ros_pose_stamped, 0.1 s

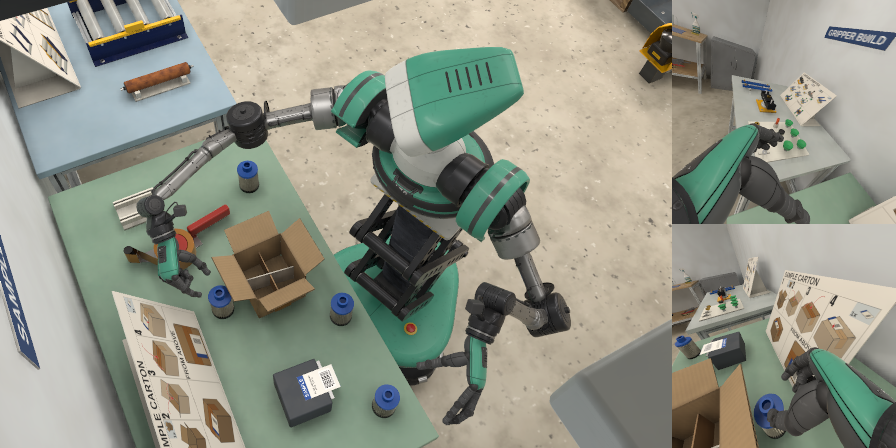R 627 -217 155, -34 60 -73, 88 48 -2, 29, tips 15 16 125, 16 78 126, 6 43 74, -10 40 66, -21 39 60. L 507 382 331, 75 -35 -55, -42 -91 1, 96, tips 15 12 123, 21 -106 124, 4 -106 125, -13 -107 122, -28 -104 102. Base. Camera 948 438 1577, -41 -32 -86, -67 74 5
right_pose: {position: {x: 0.6269, y: -0.2166, z: 0.1547}, orientation: {x: -0.477, y: -0.797, z: -0.181, w: 0.323}}
right_gripper: {position: 0.0290}
right_thumb: {thumb_x: 0.0151, thumb_y: 0.0165, thumb_z: 0.1248}
right_index: {index_x: 0.0155, index_y: 0.0775, index_z: 0.1259}
right_middle: {middle_x: 0.0061, middle_y: 0.0434, middle_z: 0.0741}
right_ring: {ring_x: -0.0098, ring_y: 0.0401, ring_z: 0.0660}
right_little: {little_x: -0.0213, little_y: 0.0392, little_z: 0.0597}
left_pose: {position: {x: 0.5067, y: 0.3819, z: 0.3305}, orientation: {x: 0.862, y: -0.185, z: 0.460, w: 0.105}}
left_gripper: {position: 0.0960}
left_thumb: {thumb_x: 0.0151, thumb_y: 0.0120, thumb_z: 0.1231}
left_index: {index_x: 0.0211, index_y: -0.1057, index_z: 0.1242}
left_middle: {middle_x: 0.0040, middle_y: -0.1062, middle_z: 0.1253}
left_ring: {ring_x: -0.0125, ring_y: -0.1069, ring_z: 0.1215}
left_little: {little_x: -0.0281, little_y: -0.1044, little_z: 0.1022}
base: {forward: 0.0000, left: 0.0000, turn_left: 0.000}

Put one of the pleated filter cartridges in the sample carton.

right_pose: {position: {x: 0.6237, y: -0.2220, z: 0.1411}, orientation: {x: -0.453, y: -0.806, z: -0.181, w: 0.335}}
right_gripper: {position: 0.0293}
right_thumb: {thumb_x: 0.0152, thumb_y: 0.0162, thumb_z: 0.1249}
right_index: {index_x: 0.0155, index_y: 0.0777, index_z: 0.1259}
right_middle: {middle_x: 0.0061, middle_y: 0.0434, middle_z: 0.0742}
right_ring: {ring_x: -0.0101, ring_y: 0.0402, ring_z: 0.0653}
right_little: {little_x: -0.0207, little_y: 0.0386, little_z: 0.0592}
left_pose: {position: {x: 0.5068, y: 0.3820, z: 0.3304}, orientation: {x: 0.862, y: -0.185, z: 0.461, w: 0.105}}
left_thumb: {thumb_x: 0.0150, thumb_y: 0.0119, thumb_z: 0.1231}
left_index: {index_x: 0.0211, index_y: -0.1056, index_z: 0.1242}
left_ring: {ring_x: -0.0126, ring_y: -0.1069, ring_z: 0.1215}
